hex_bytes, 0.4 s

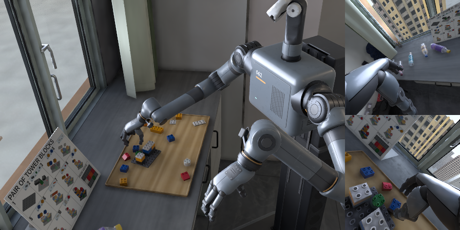R -271 1182 1465, -1 100 -1, -100 -1 2, 48, tips 17 14 124, 26 79 125, 6 79 125, -13 40 66. L 89 817 733, 0 100 0, 91 0 42, 96, tips 17 13 122, 29 -106 123, 6 -107 125, -18 -107 121. Base. Camera 1240, -4 58 82, 100 7 0

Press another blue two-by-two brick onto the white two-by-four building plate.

7F97E88E9800800800800800800800800800800800800800800800800800800800800800800000800800800800800800800800800800800800800800800
